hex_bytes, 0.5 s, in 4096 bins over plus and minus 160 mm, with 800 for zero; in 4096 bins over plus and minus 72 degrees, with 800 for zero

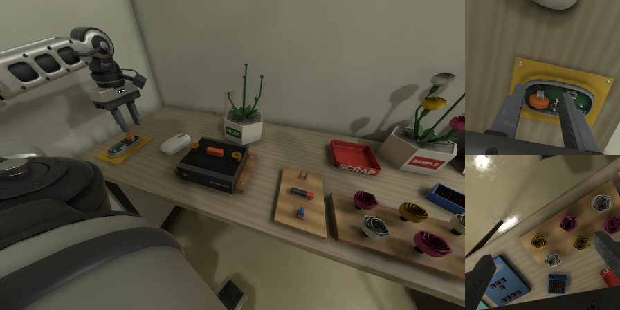R 346 97 41, 0 100 0, -77 0 64, 110. L -321 244 438, 0 100 0, -34 0 -94, 37. Base. Head 40 40. Camera 1120, 0 64 76, 100 0 0

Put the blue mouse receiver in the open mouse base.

800800800800800800000DC57D86C7800800800A8C800800800800800
